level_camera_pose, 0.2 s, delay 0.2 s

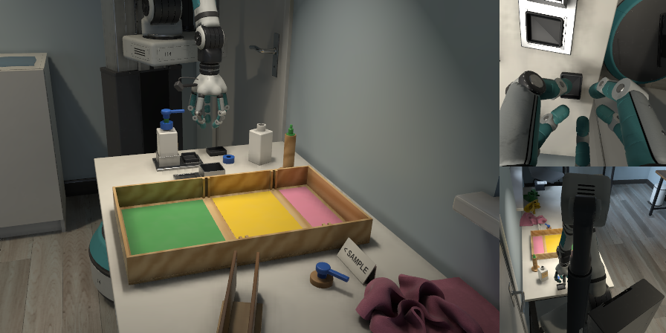R -111 442 1409, -1 100 0, 43 0 90, 43, tips 0 -35 146, 25 -8 146, 16 22 147, -16 22 147, -25 -8 147. Base. Camera 543, 1 39 92, 100 -3 0
R472610602499600500543500590043t500500500i500500500m500500500r500500500l500500500 B500500500

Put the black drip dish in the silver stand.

R482622606500600500538500593000t500515496i485505493m491487493r509487493l515505493
